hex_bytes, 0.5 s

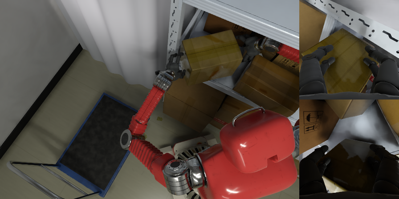R 451 1070 655, -29 87 39, 21 46 -86, 104, tips 18 -60 147, 18 60 147, -18 59 146, -18 -61 146. L 129 1082 582, 42 55 72, -16 -74 65, 79, tips 18 47 147, 18 -47 147, -18 -47 147, -18 48 147. Camera 2025, -3 94 33, 100 3 0

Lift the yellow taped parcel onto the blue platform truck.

53A8C87877E679B76B2D58008008008008008008008008008008008008FE6FD4D47B28B579C5F98008008008008008008007F07FD800800800
